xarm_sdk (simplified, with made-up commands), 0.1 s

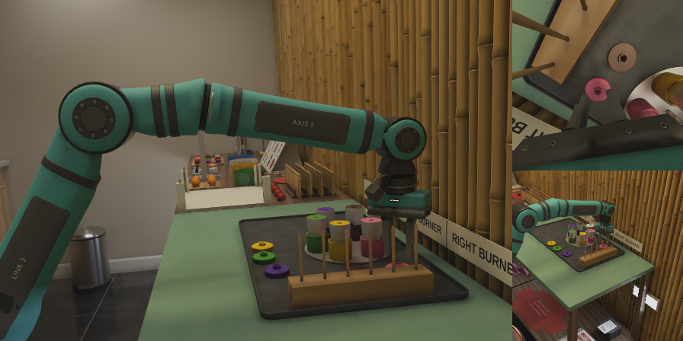R 852 304 852, 0 0 -100, -94 34 0, 31. Base. Camera 806 -617 1168, -25 96 -15, 97 24 -6
arm.set_servo_cartesian([852.2, 304.4, 852.0, 179.9, -0.1, -109.9])
arm.set_gripper_position(243)
base.move(0.0, 0.0, 0.0)

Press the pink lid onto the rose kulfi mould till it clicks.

arm.set_servo_cartesian([852.4, 304.5, 833.3, 179.9, -0.1, -109.9])
base.move(0.1, 0.0, 0.0)
